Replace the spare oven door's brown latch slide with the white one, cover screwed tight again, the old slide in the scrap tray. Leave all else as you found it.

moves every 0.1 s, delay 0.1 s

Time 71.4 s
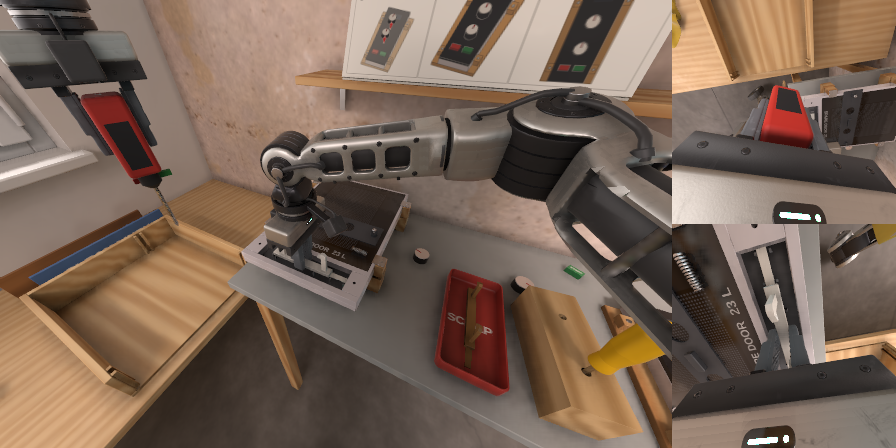C540 R484584327500600500455500411015e553517308 L425529334500600500576500565042e393491272 E500540

R500505500
R500505500
hold
hold
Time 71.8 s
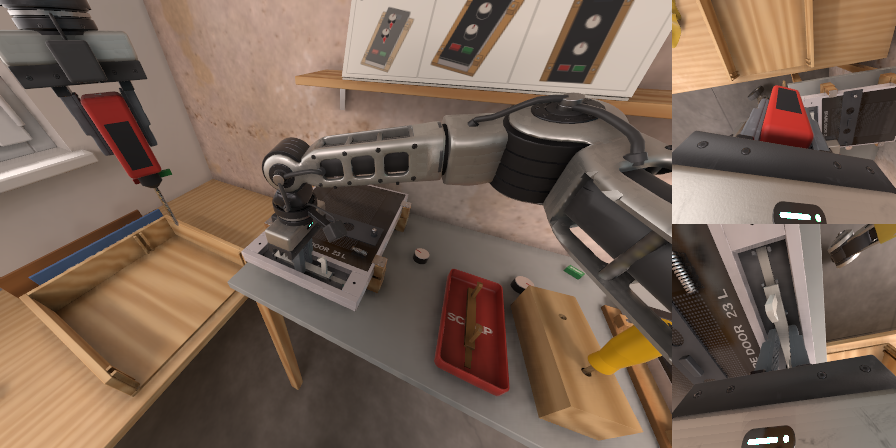C540 R484586327500600500455500411015e553519308 L425529334500600500576500565042e393491272 E500540

R499500500
hold
R499500500
R499500500500500500510
R499500500500500500507
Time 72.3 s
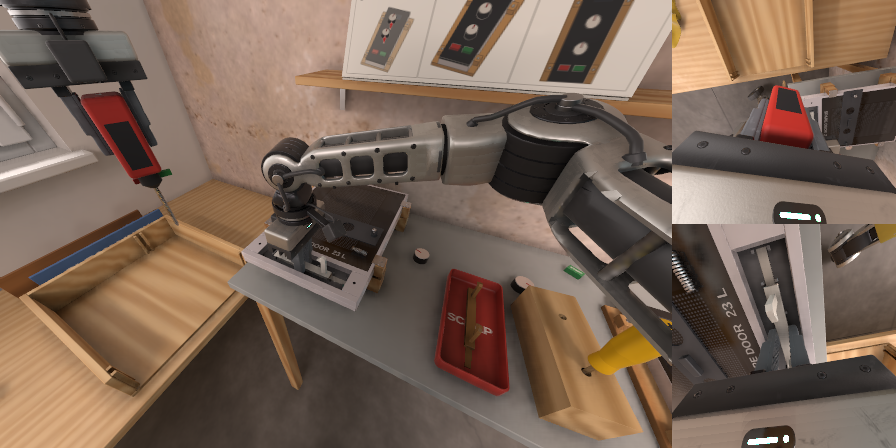C540 R484586327500600500455500411015e553519308 L425529334500600500576500565042e393491272 E500540

R500500500
hold
hold
hold
R500488500
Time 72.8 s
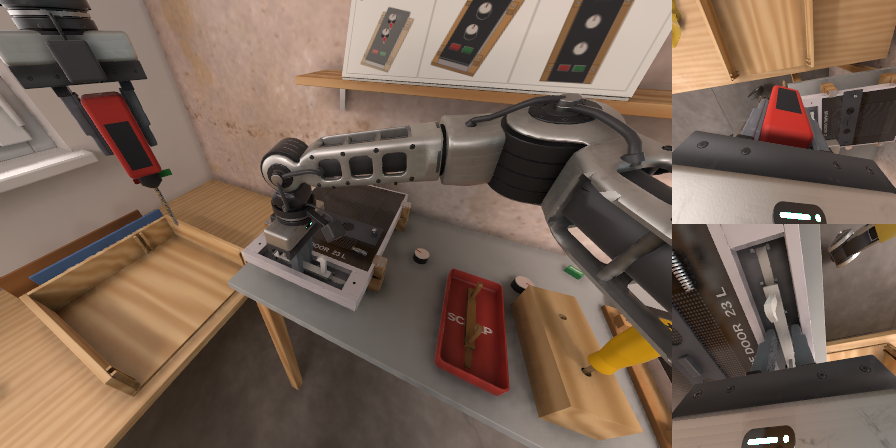C540 R484586327500600500455500411022e553519308 L425529334500600500576500565042e393491272 E500540

R501475500
R505465500
R512463502500500500503
R529471506
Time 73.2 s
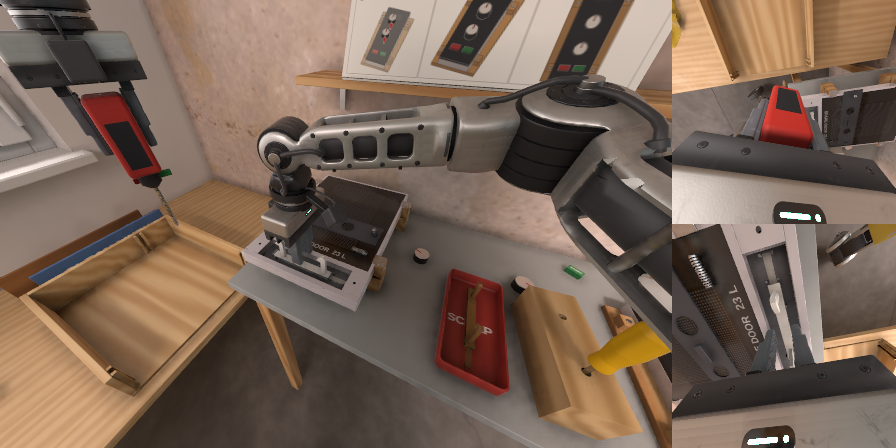C540 R485577327500600500455500411022e554514307 L425529334500600500576500565042e393491272 E500540

R546483509500500500503
R556494511
R555502511e545500491
R538512507
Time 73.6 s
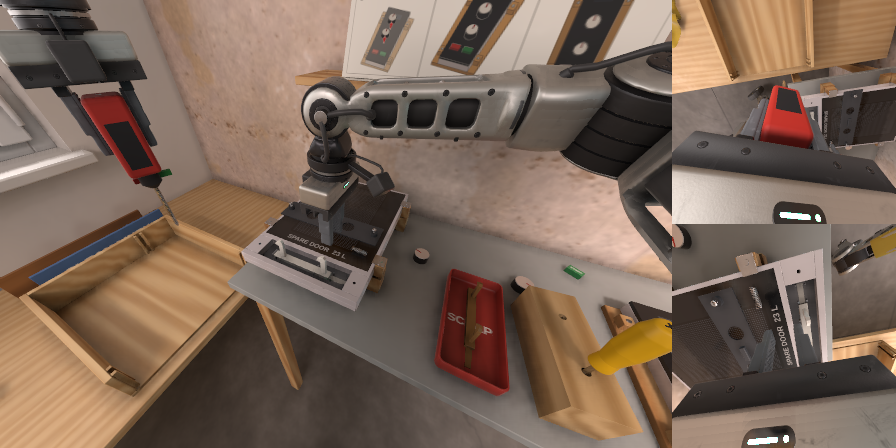C540 R502569330500600501455501411028e570510305 L425529334500600500576500565042e393491272 E500540

R518517503
R506514501
hold
hold
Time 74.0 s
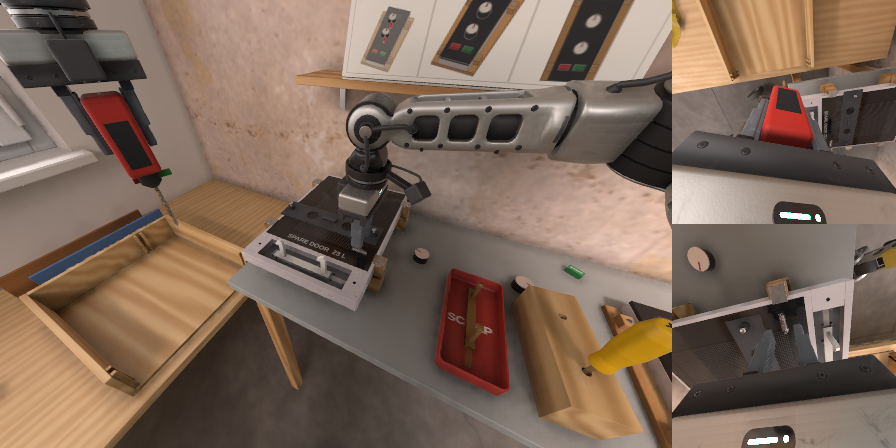C540 R513574332500600500455500411028e579512304 L425528334500600500576500565042e393491272 E500540

hold
hold
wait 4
R500508500
R500517500
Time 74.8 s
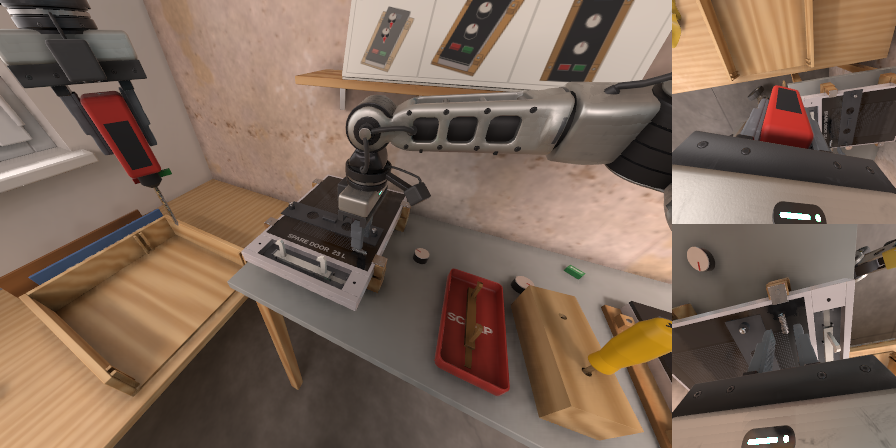C540 R513574332500600500455500411028e579512304 L425528334500600500576500565042e393491272 E500540

R501521500
R501518500
R500511500
hold
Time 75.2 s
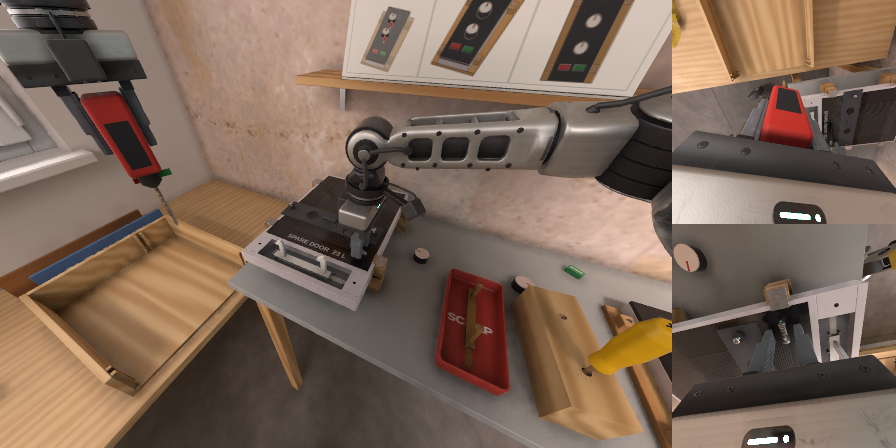C540 R513582333500600500455500411028e579516304 L425528334500600500576500565042e393491272 E500540

hold
hold
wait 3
R500500500500500500473
hold
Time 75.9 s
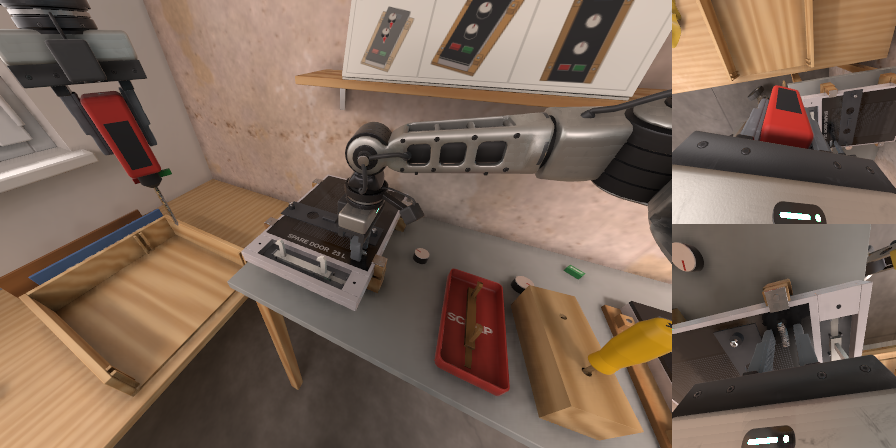C540 R513583333500600500455500411028e579517305 L425528334500600500576500565042e393491272 E500540

hold
hold
R500495499
R499487497
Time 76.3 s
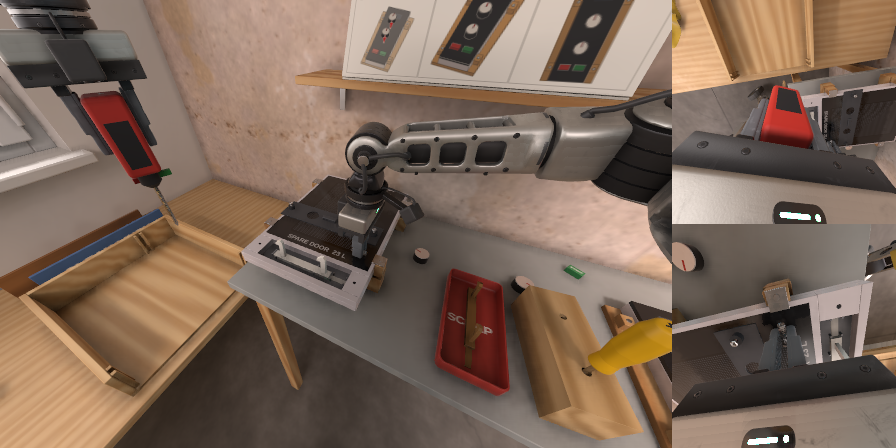C540 R513583333500600500455500411010e579517305 L425528334500600500576500565042e393491272 E500540

R493485490
R485491480
R479497472
R478501470499500500500
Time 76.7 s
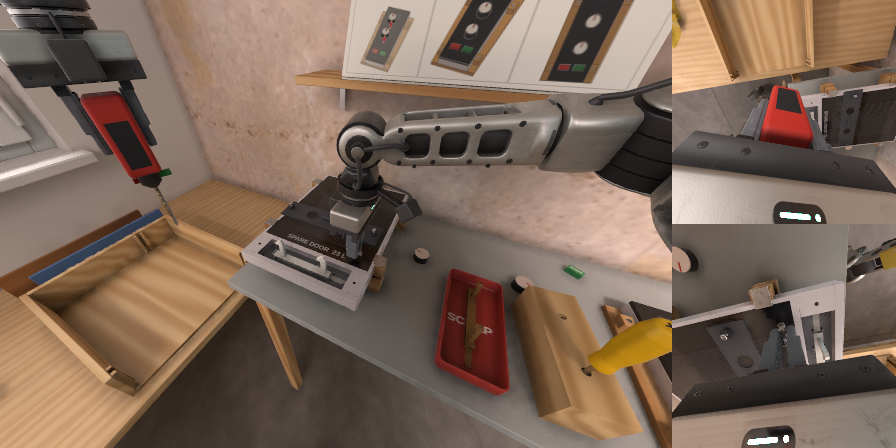C540 R508578327500600501455501411010e577514304 L425528334500600500576500565042e393491272 E500540

R482506475
R489512486
R496512494
hold
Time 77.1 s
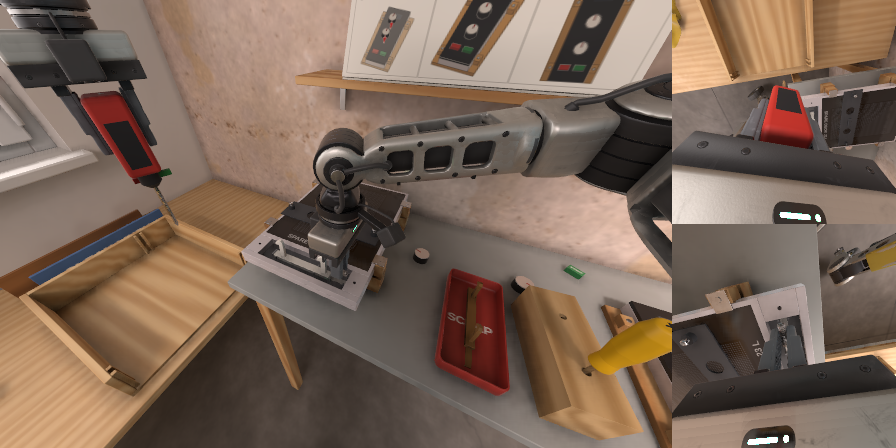C540 R502581318500600500455500411010e572514306 L425528334500600500576500565042e393491272 E500540

hold
R500500500
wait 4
R500501500
R500503500
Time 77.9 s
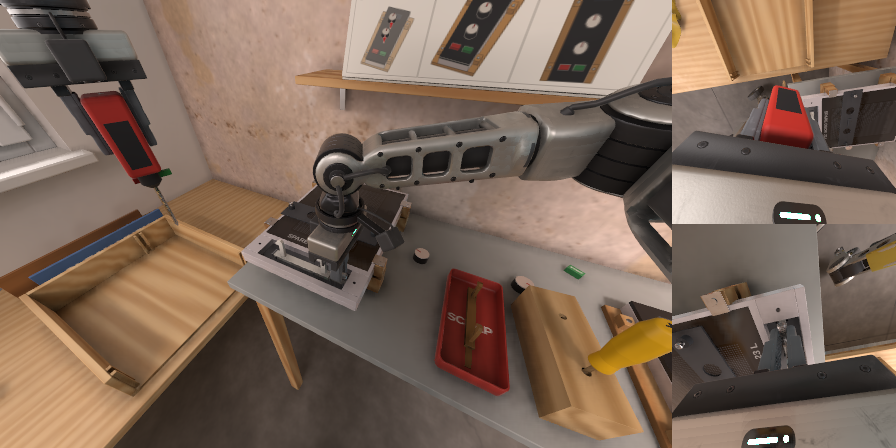C540 R502582318500600500455500411010e572515306 L425528334500600500576500565042e393491272 E500540

R500505500
R500505500
R500504500
R500504500
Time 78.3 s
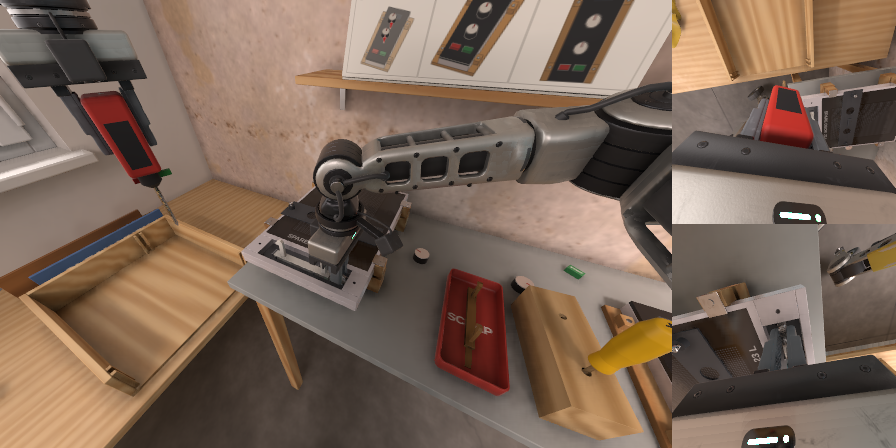C540 R502584318500600500455500411010e572516306 L425528334500600500576500565042e393491272 E500540

R500504500
R500504500
R500503500
hold
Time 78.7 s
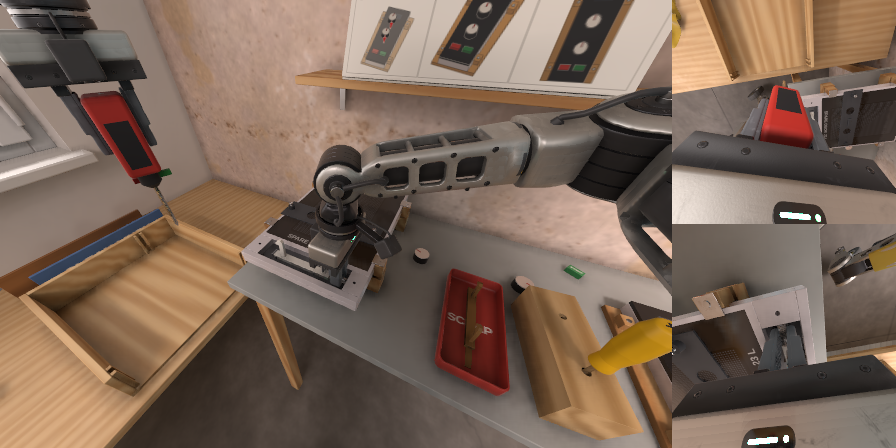C540 R502586318500600500455500411010e572517306 L425528334500600500576500565042e393491272 E500540

hold
hold
R501500499500499500510
Re499497500
R500500500
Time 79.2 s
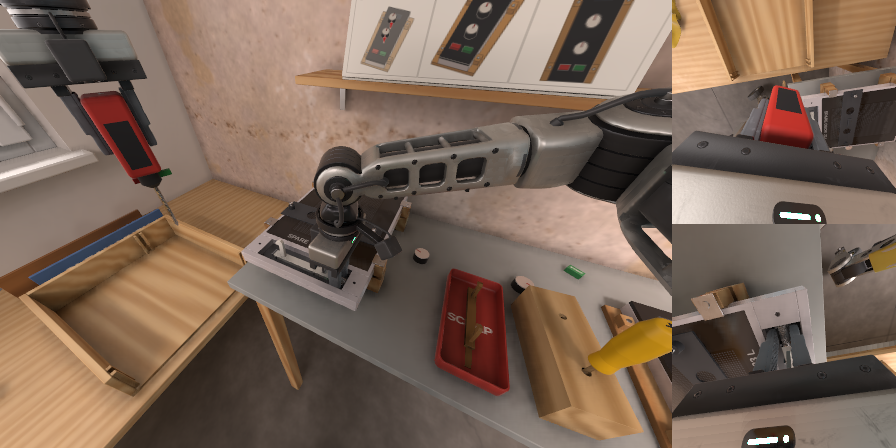C540 R502586318500600500456500410020e572517306 L425528334500600500576500565042e393491272 E500540

hold
hold
hold
R500489500
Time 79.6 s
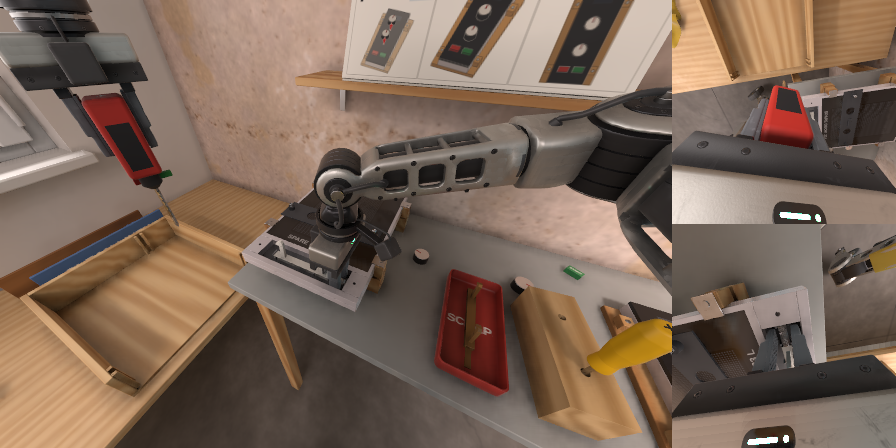C540 R502587318500600500456500410020e572517306 L425529334500600500576500565042e393491272 E500540

R500478500
R500468503
R499464508500500500506
R497469523
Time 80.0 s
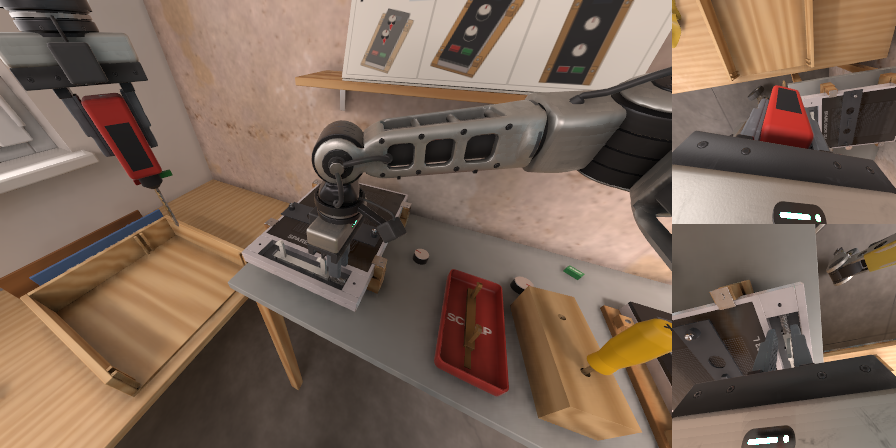C540 R502576319500600500456500410020e572513306 L425529334500600500576500565042e393491272 E500540

R495479538500500500505
R494490550
R493497555
R493500555
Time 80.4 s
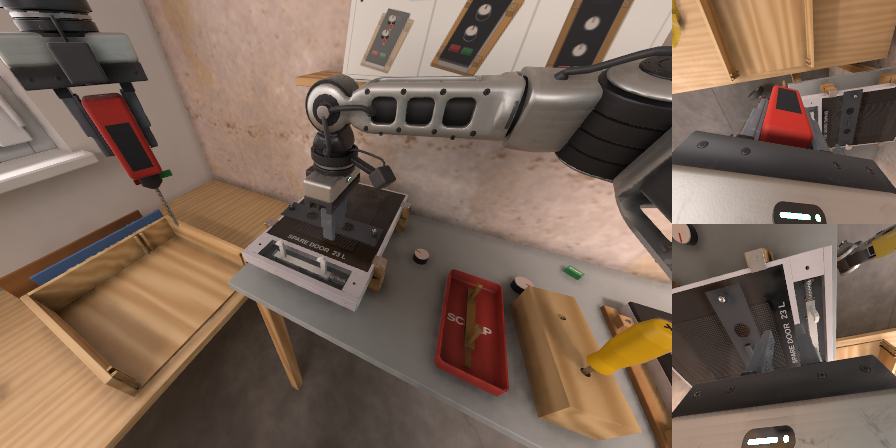C540 R500569336500600499456499410030e567511306 L425529334500600500576500565042e393491272 E500540

R494501552
R496501541
R497501528
R498501515
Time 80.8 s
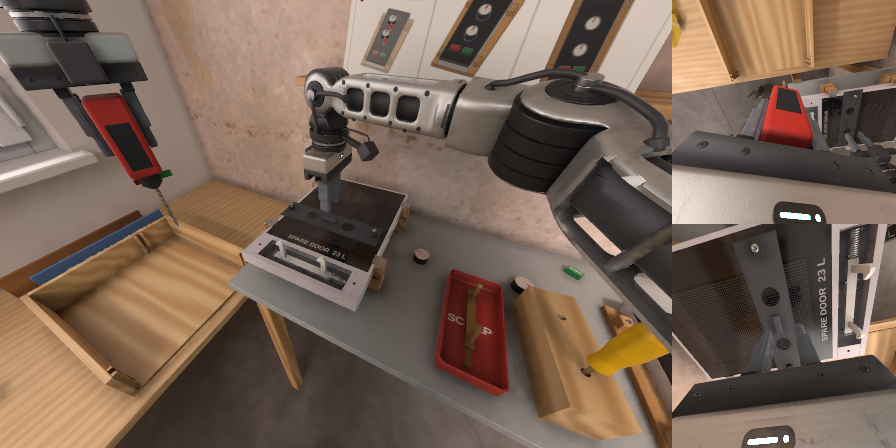C540 R497568355500600499456499410030e552515307 L425529334500600500576500565042e393491271 E500540

hold
hold
hold
hold
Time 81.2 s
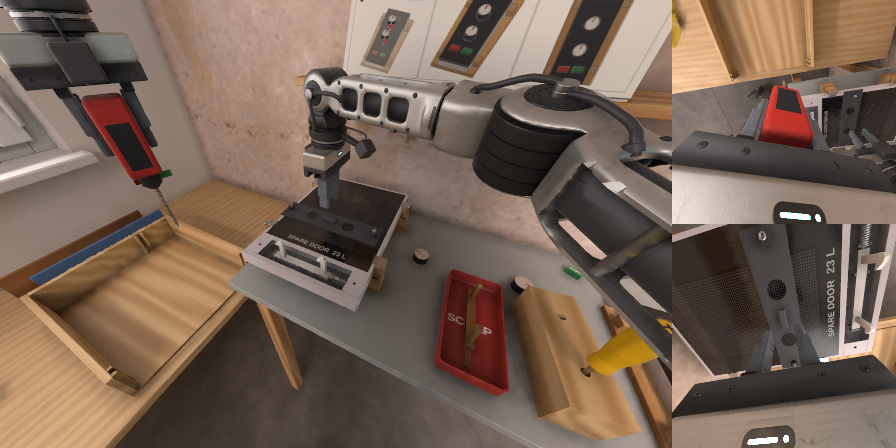C540 R497569358500600500456500410030e548516307 L425529334500600500576500565042e393491272 E500540

hold
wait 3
R500508500
R500517500500501500500
R501524500
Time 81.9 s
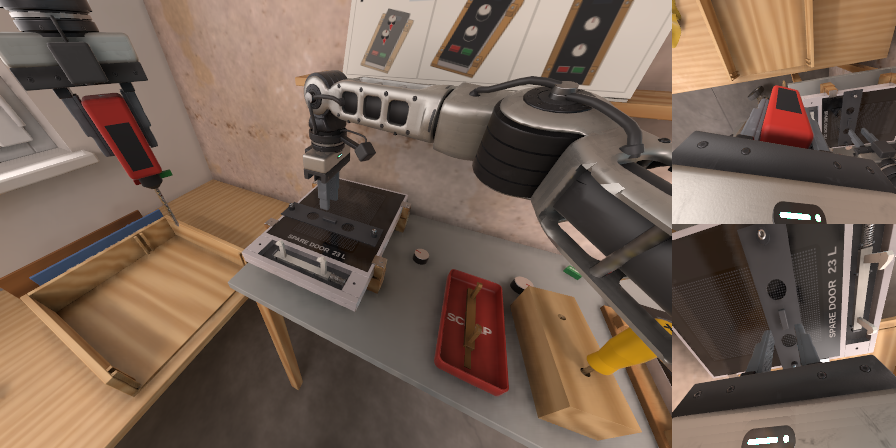C540 R497570358500600500456500410030e548517308 L425529334500600500576500565042e393491272 E500540

R500524500
R500522500
R500518499
R500510500
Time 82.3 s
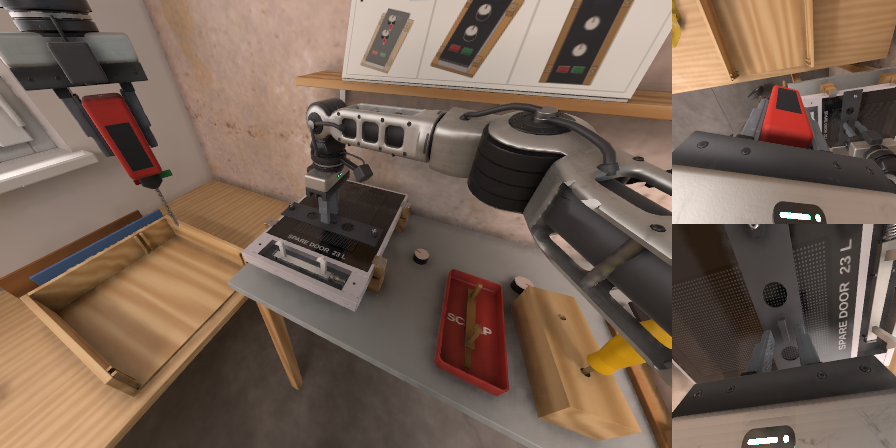C540 R497581358500600500455500411030e549521308 L425529334500600500576500565042e393491272 E500540

hold
hold
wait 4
R500500499500500500470
hold
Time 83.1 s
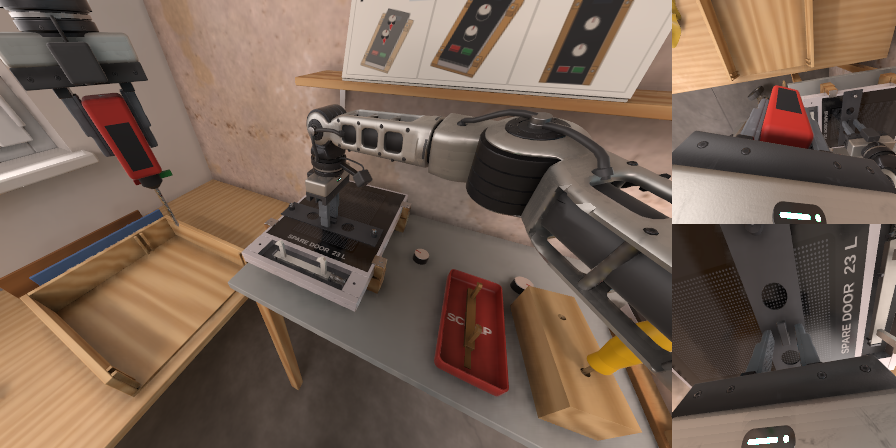C540 R497582358500600500455500411030e549523308 L425529334500600500576500565042e393491272 E500540

hold
hold
R500493500
R500483500
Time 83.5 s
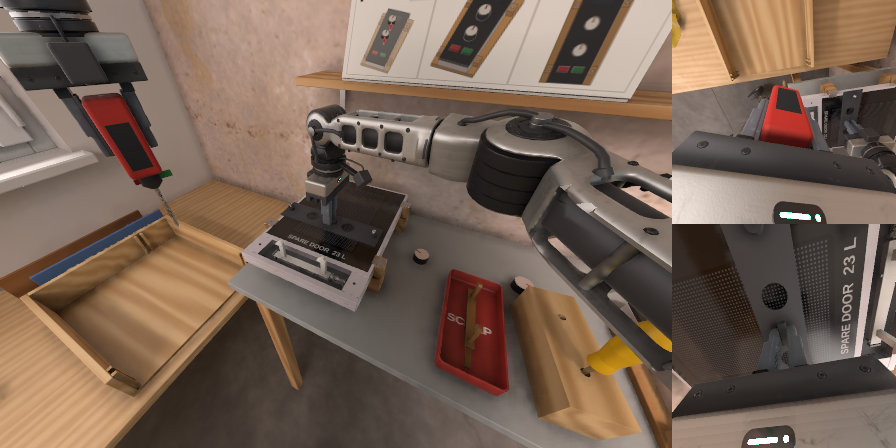C540 R497582358500600500455500411011e549523308 L425529334500600500576500565042e393491272 E500540

R499474496
R497471489
R492475477
R487485462
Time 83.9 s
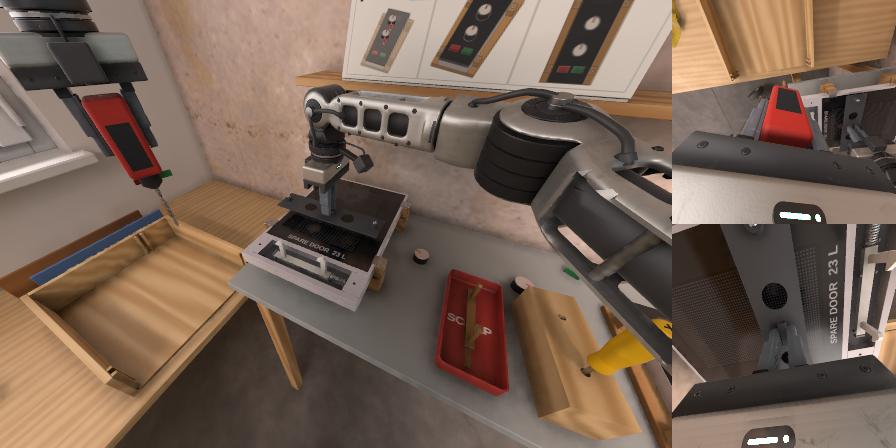C540 R496573356500600500455500411011e550518308 L425529334500600500576500565042e393491272 E500540

R482495451e510486498
R479501448
R480503453
R484503464
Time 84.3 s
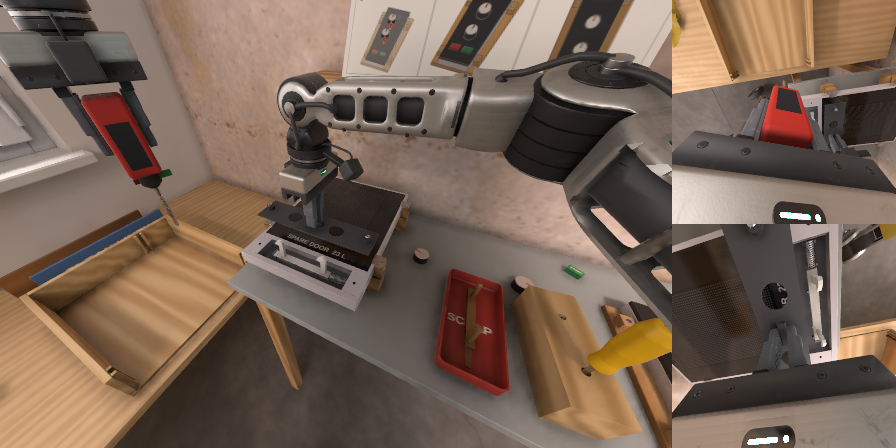C540 R490569340500600501455501411011e555511307 L425529334500600500576500565042e393491272 E500540

R490502478
R495501491
hold
hold
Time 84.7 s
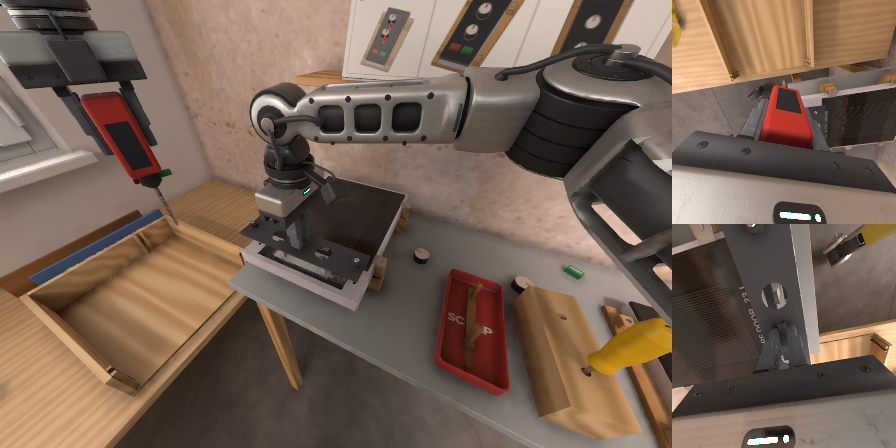C540 R484570327500600500455500411011e554510307 L425529334500600500576500565042e393491272 E500540

hold
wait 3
R500506500
R500512500
R501515499
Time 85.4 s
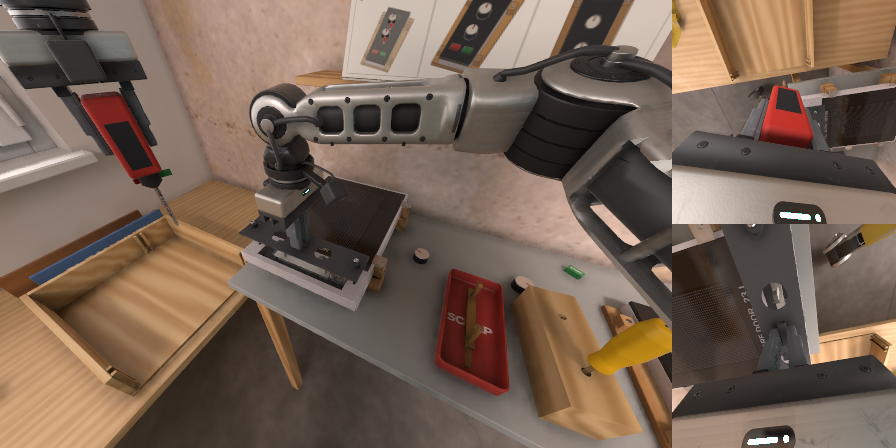C540 R484571327500600500455500411011e553511307 L425529334500600500576500565042e393491272 E500540

R501515499
R500515500
R500513500
R500510500
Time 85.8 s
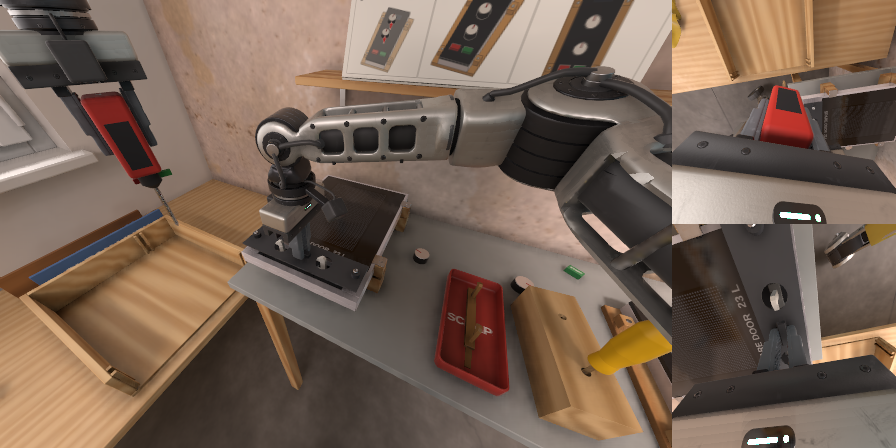C540 R484577326500600500455500411011e553514308 L425529334500600500576500565042e393491272 E500540

R500507500
R500505500
R500505500
hold
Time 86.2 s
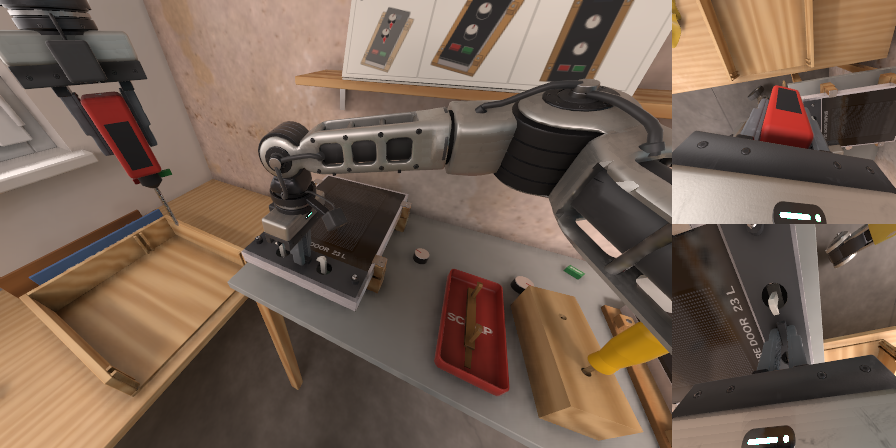C540 R484581327500600500455500411011e553516308 L425529334500600500576500565042e393491272 E500540

hold
hold
R500500500500499500519
hold
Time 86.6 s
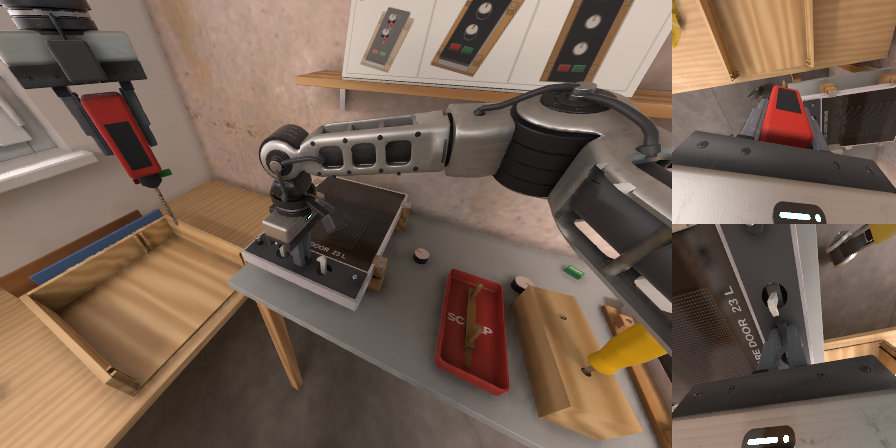C540 R484582327500600500455500411011e553517308 L425529334500600500576500565042e393491272 E500540

hold
hold
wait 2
R500489500
R500477500
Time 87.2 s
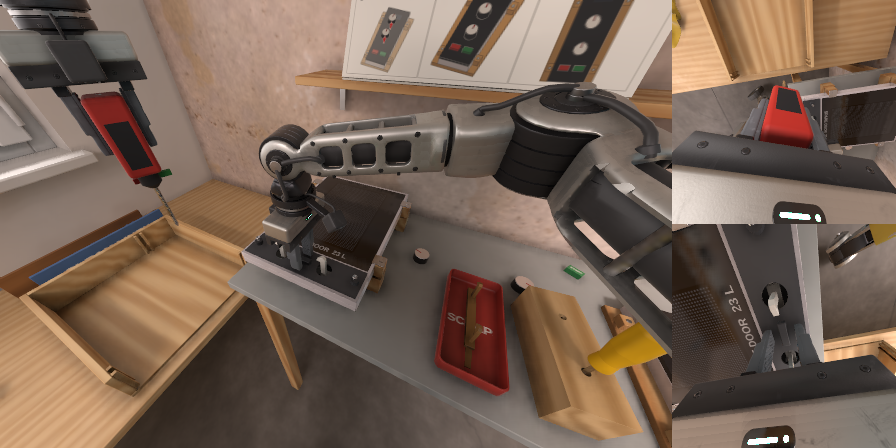C540 R484582327500600500456500410030e553517308 L425529334500600500576500565042e393491272 E500540

R500465500
R501460499500499499503
R502460498501493499500
R503465497501485498505
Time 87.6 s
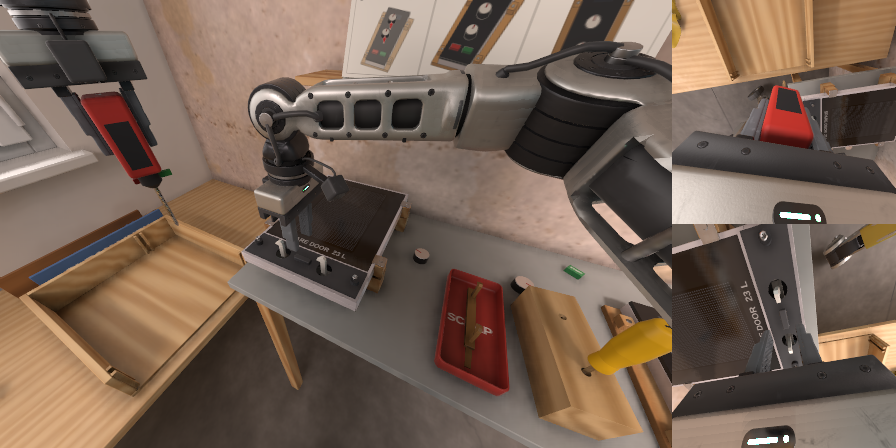C540 R484567327501600500457501410033e553510307 L425529334500600500576500565042e393491272 E500540

R504475497501474497500
R503485498501465496505
R503490498501460495500
R503490498502459495506
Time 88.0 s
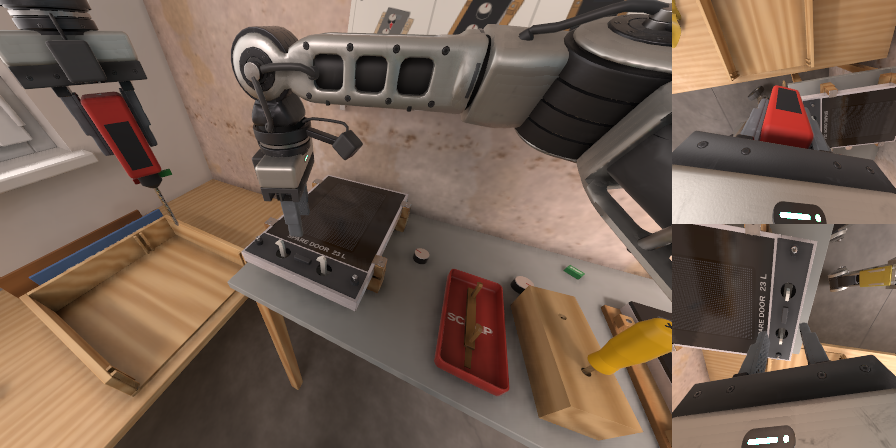C540 R486557326504600503498503400043e553505305 L425529334500600500576500565042e393491272 E500540

R504490497502459495500
R505489497502460495506
R504488497502460495500
R504488498502459495505 L502499499
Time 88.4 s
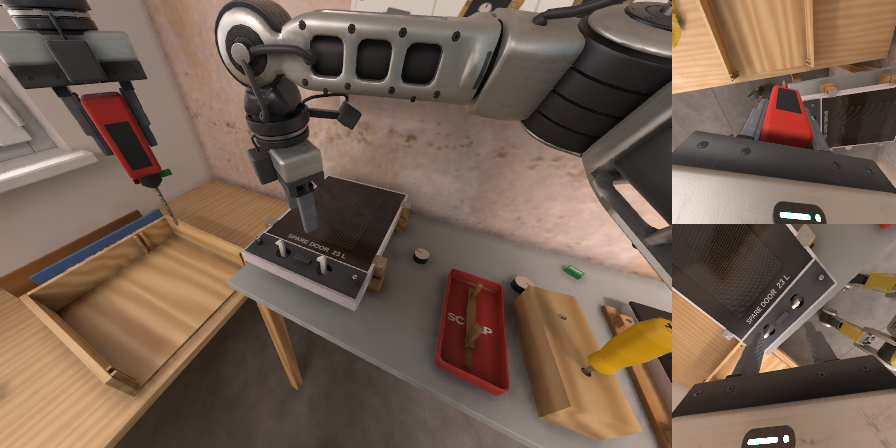C540 R487552324508599510556504417055e553504305 L425529334500600500576500565042e393491272 E500540

R504488497502459495500 L510499499
R504488497504460496503 L520498500
R503487500513464498500e516489495 L534498500500501500500
R501486502522468501504 L545498499e520488511
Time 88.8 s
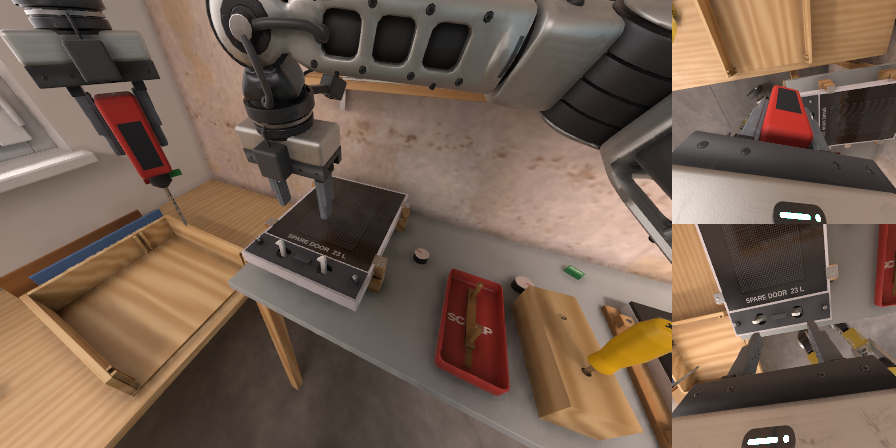C540 R489548323506598518590502457063e557502304 L429528334500600500576500565042e395490273 E500540

R500485502526470503500 L552497498e525486513
R500485501527470504503 L554497499e528487515
R499484500527469505500 L555498499e530489516
R499483499526469505504 L554498499e532490515
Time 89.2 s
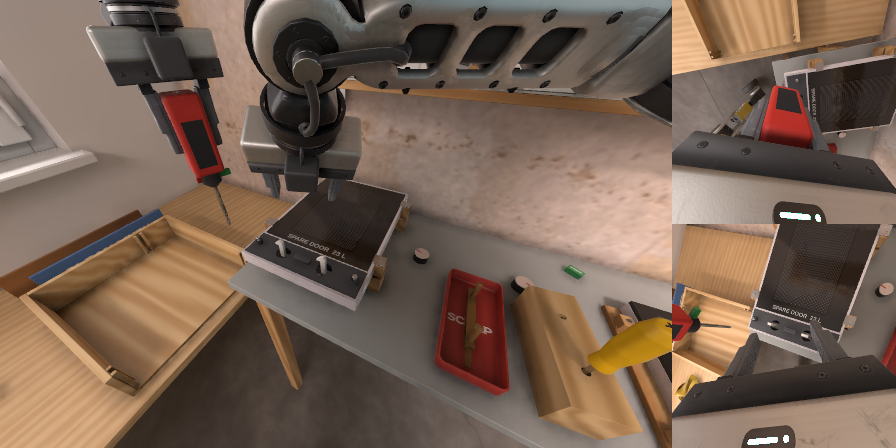C540 R489541324483583554599512512070e568498301 L453528334500600500576501565042e405485279 E500540

R499483498526470504500 L552498499e533492514
R499483497525472504500 L548498499500500499500e533493512
R498486497520477503500 L537498499
R498491498514484502500 L525498500
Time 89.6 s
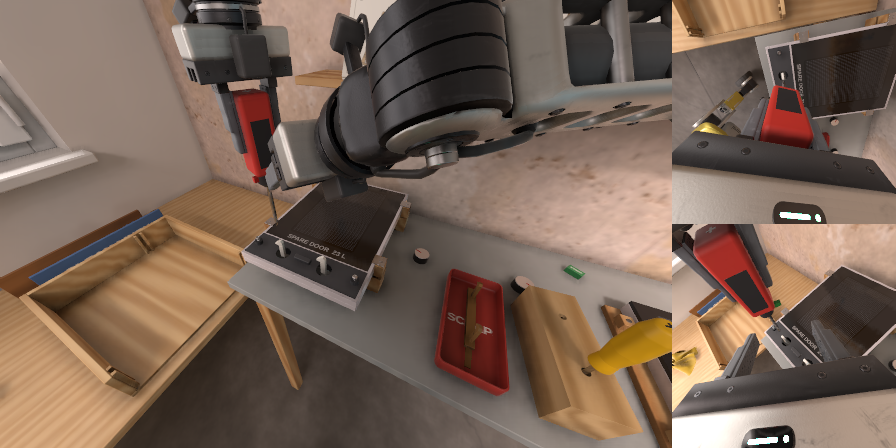C540 R488533323452557567583504556074e584501298 L475527333500600499576500565042e419481285 E500540

R494500504508492501500 L511499500
R491507511 L503499500
R487512515
R485513517
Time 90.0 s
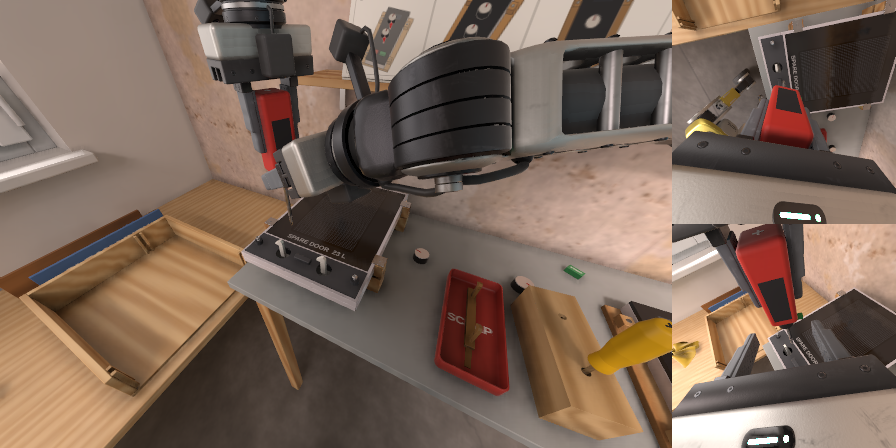C540 R485534326444550566576499565074e589505297 L480527333500600500576500565042e424480287 E500540

R485514518
R486513518
R488511515
R490509512
